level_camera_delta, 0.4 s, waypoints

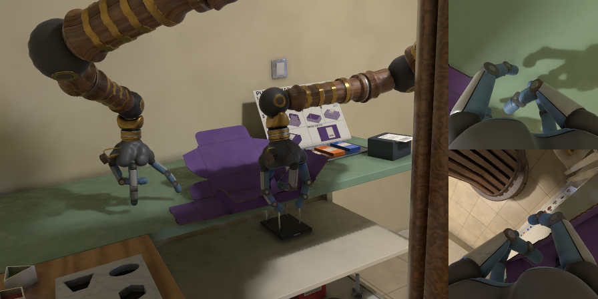R 142 422 965, 7 98 -19, -35 20 91, 86, tips 0 35 122, 27 0 179, 0 140 160, -27 0 179. L -316 409 1084, -10 99 -4, -96 -11 -27, 84, tips 0 -35 122, 28 0 179, 0 -138 161, -28 0 179. Base. Camera 1299, -2 25 97, 100 9 0

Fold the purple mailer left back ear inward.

R502505499495500498497t500500500i500500500m499497502r500500500 L524511551501503500499t500500500i500500500m499498499r500500500 B500500500
